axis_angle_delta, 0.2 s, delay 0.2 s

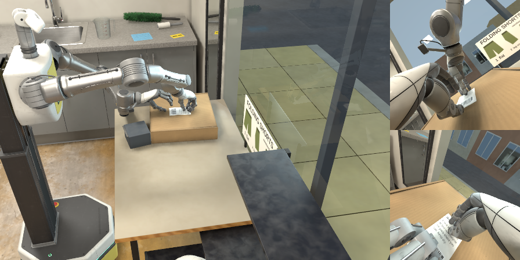R 747 43 93, -4 17 -99, 97 26 1, 5, tips 17 40 134, 24 61 136, 7 62 136, -12 62 131. L 649 54 113, 73 -7 -68, -67 7 -74, 35, tips 14 -22 134, 25 -73 135, 7 -74 135, -11 -77 131. Base. Camera 397 -1647 1139, 19 80 -57, 97 -23 0

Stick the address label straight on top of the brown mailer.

right position: 0.0 0.0 -0.5; rotation: 0.01 1.00 0.01 0.3; gripper: 0.9; thumb: 0.0 0.0 0.0; index: 0.1 0.0 0.0; middle: 0.1 0.7 0.4; ring: 0.0 0.0 0.0
left position: -1.7 0.3 0.1; rotation: 0.10 0.64 -0.76 1.6; gripper: 3.0; thumb: 0.1 -0.5 0.0; index: 0.0 0.0 0.0; middle: 0.0 0.1 0.0; ring: 0.0 0.2 0.0
base: 0.0 0.0 0.0
